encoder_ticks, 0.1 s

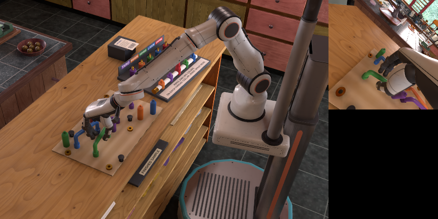R joints -38 27 97 -56 42 65, 633 356 78, 0 -1 -100, 100 -9 0, 28, tips 21 42 177, 34 91 178, 9 91 178, -14 57 93, -30 55 84. Torso joints 511. Base. Camera 160 1437 1234, 15 -74 -65, -97 -23 5
1612,2358,3152,1412,2523,2789,28,21,42,177,34,91,178,9,91,178,-14,57,93,-30,55,84,511,0,0,2048

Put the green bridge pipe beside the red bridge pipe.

1612,2357,3152,1412,2523,2789,18,21,48,177,34,85,178,9,85,178,-14,57,93,-30,55,84,512,0,0,2048
